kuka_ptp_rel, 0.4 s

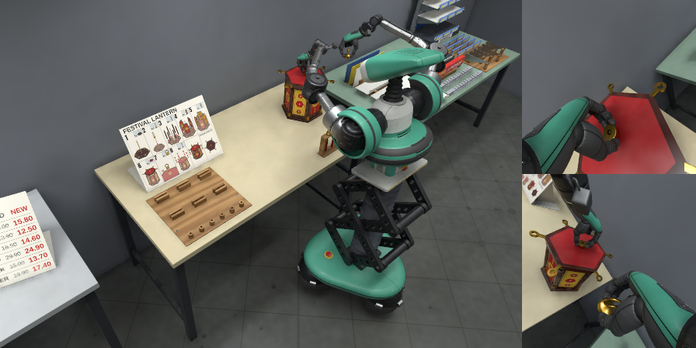R joints 122 68 -100 84 108 -66 -17, 577 -353 301, 0 1 -100, 85 52 0, 23, tips 15 27 124, 24 64 125, 6 65 125, -11 43 56, -22 42 51. L joints 106 -9 -93 45 71 -66 49, 652 -140 237, 1 -1 -100, -98 19 -1, 22, tips 15 -28 124, 24 -64 125, 6 -67 125, -10 -43 56, -22 -42 51. Torso joints 223. Base. Camera -646 1263 1323, 55 -47 -69, -63 -77 3

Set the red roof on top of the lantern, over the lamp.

R: GRIP(8.1)
L: PTP_REL {A1 -0.91, A2 0.43, A3 -0.05, A4 0.48, A5 -0.36, A6 0.95, A7 -0.74}
L: GRIP(7.2)
L: SET_thumb({thumb_x 0.0, thumb_y 1.0, thumb_z 0.0})
L: SET_index({index_x 0.1, index_y -0.9, index_z 0.0})
L: SET_middle({middle_x 0.0, middle_y -1.0, middle_z 0.0})
